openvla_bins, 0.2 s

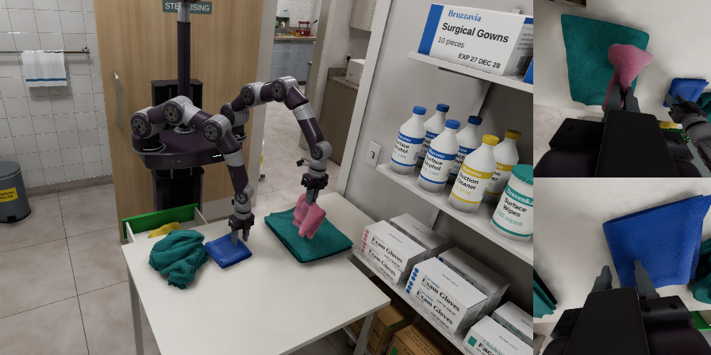R -112 258 1525, -11 87 48, -81 20 -55, 42. L 178 93 1472, -11 87 49, -86 17 -49, 11. Base. Camera 1815, 10 -87 -48

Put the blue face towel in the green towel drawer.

128 129 129 128 128 128 113 128 128 128 128 128 128 1 128 128 128
